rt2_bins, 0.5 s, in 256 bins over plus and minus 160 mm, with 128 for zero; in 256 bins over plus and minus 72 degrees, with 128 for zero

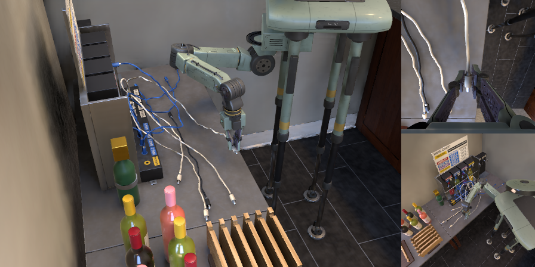R 323 429 863, -4 6 -100, -92 -38 1, 14. Base. Camera 290 1692 1924, 10 -78 -62, -99 -10 -3

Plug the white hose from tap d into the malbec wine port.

0 151 108 217 136 128 100 255 128 128 128
